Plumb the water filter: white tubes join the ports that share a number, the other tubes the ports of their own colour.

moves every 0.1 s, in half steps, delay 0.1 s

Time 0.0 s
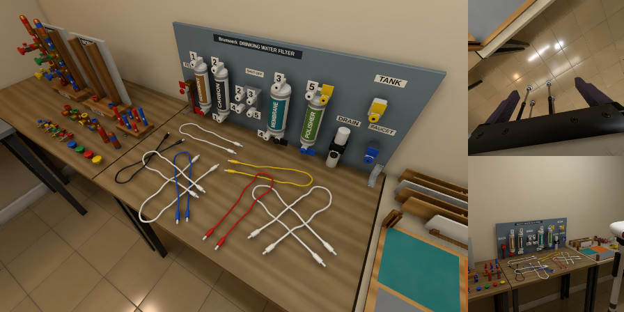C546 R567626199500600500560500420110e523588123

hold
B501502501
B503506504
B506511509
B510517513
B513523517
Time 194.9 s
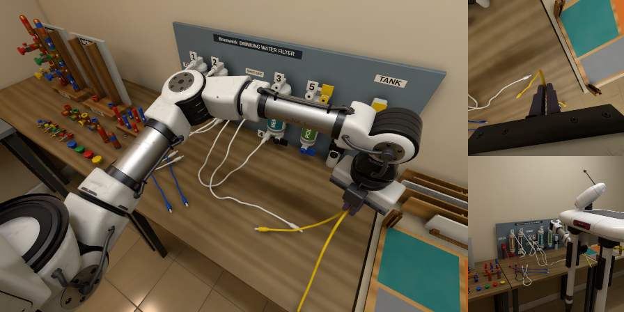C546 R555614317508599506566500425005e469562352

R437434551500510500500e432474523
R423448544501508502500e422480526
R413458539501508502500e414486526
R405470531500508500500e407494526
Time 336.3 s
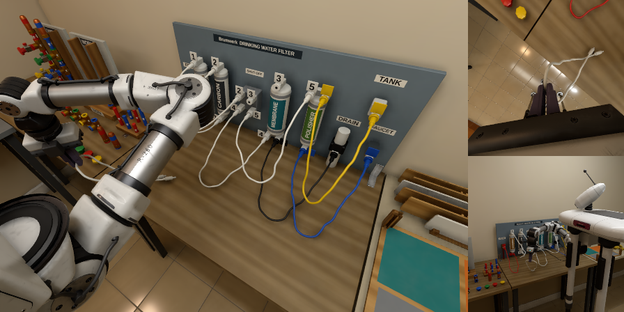C546 R380615358497599510596500528004e472564350

R579410495499560498500
R591416491499556498500
R603424488499550498500
R613434481500542500500
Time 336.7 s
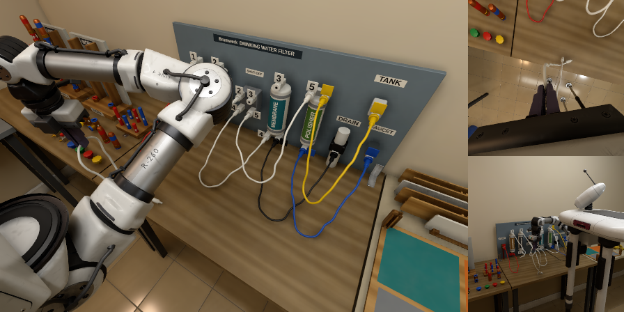C546 R395597357501599510599500486004e483554338

R620444475500532500500
R623456470500524500500e573516397
R626466467498516499500e569506373
R627474463498510499500e560494349
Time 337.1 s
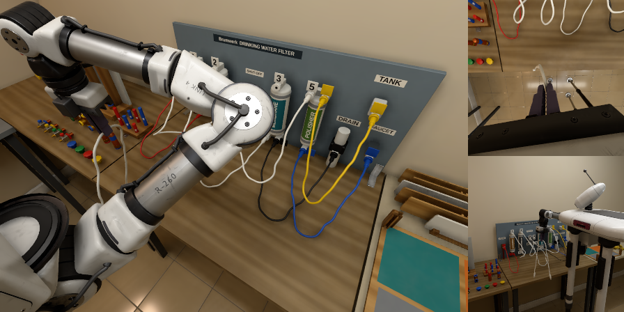C546 R418585352503599510593501462004e498555319

R628478458e548492335
R626484455e533500335
R626488453e518506339
R625490449e500500334
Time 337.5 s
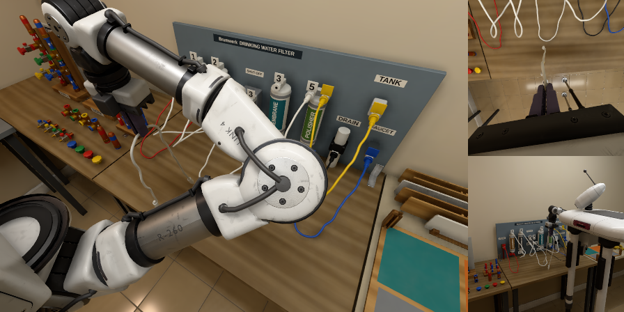C546 R444580344504600509591501458004e508554287

R624490447e482496339
R623492443e471500350
R621496444e461500368
R621496442e460506386
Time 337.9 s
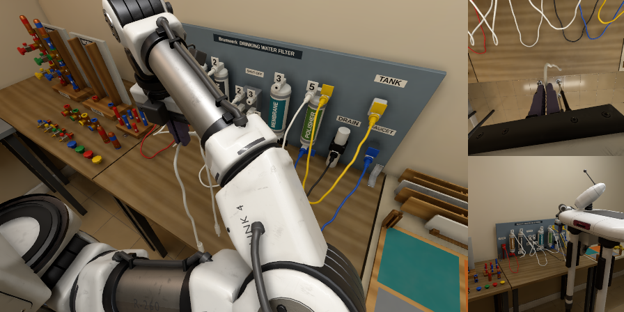C546 R469578334504600509591501458004e506555255

R620496440e456502400
R620496438e451494412
R619496436e457500429
R619498434e459496443
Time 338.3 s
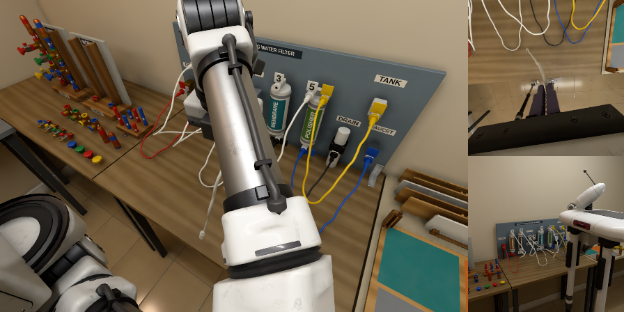C546 R493578322504600509591501458004e497555234

R619498434e472504458
R608498439e482508472
R589498448e484500481
R563500466e483484490
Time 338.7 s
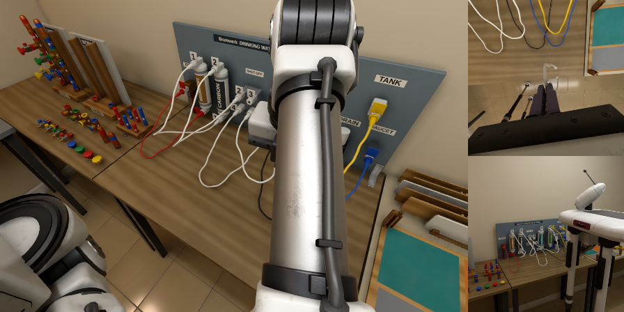C546 R516577309504599509591501458004e491556225

R531498485e486482495
R508500498
hold
hold
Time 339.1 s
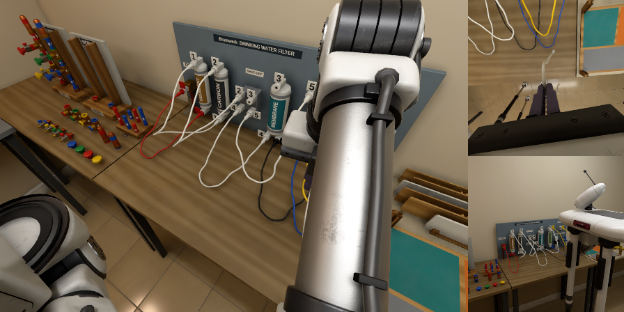C546 R524577305504599509591500458004e489554223

hold
hold
hold
R500500500
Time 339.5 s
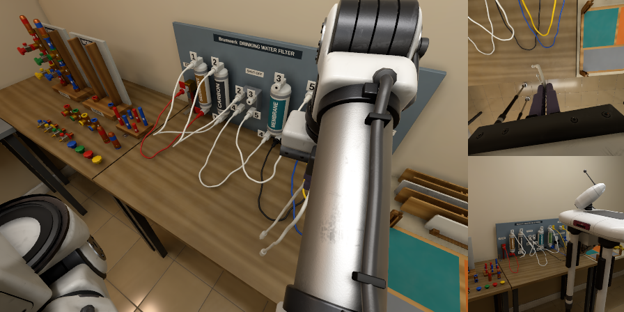C546 R524577305505599509591500458004e489554223

hold
hold
hold
hold
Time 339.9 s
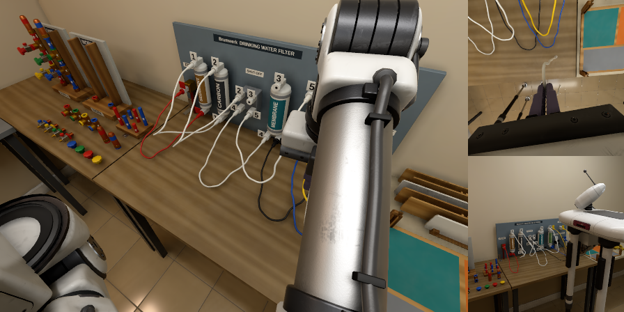C546 R524577305504599509591500458004e489554223

hold
hold
hold
hold
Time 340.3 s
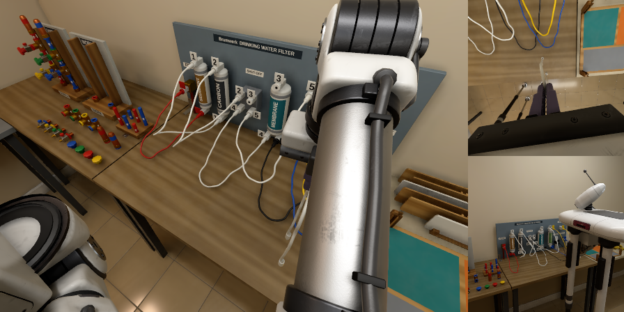C546 R524577305504599509591500458004e489554223

hold
hold
hold
hold
